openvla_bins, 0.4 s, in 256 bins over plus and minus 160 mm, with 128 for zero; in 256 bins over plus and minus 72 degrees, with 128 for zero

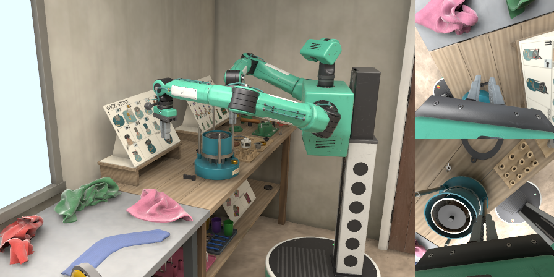R 120 -83 2093, 1 95 30, 84 -17 51, 7. L -179 -13 1854, -1 96 29, -62 -23 75, 18. Base. Camera 1570, 0 -95 -30

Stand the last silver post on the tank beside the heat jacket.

128 145 134 128 128 128 0 128 128 128 128 128 128 41 128 128 128
